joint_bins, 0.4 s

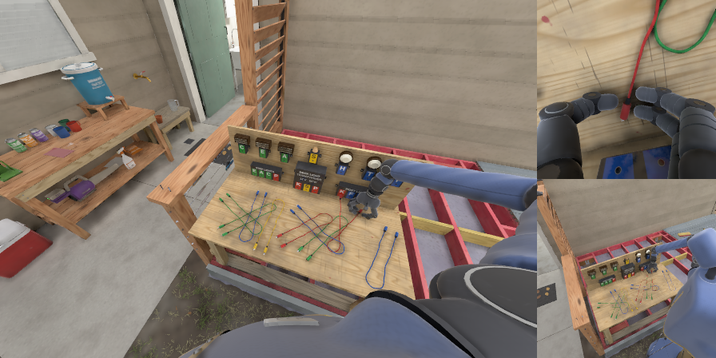R joints 48 73 -78 88 -61 -10 61, 595 -672 7, 1 1 -100, 77 64 1, 24, tips 0 -24 159, 15 23 160, -15 23 160. Torso joints 916. Camera 134 -28 913, 68 -14 -72, -21 -98 -1

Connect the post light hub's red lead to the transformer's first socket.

127 127 128 126 129 128 127 40 128 128 128 128 128 128 128 128 128 128
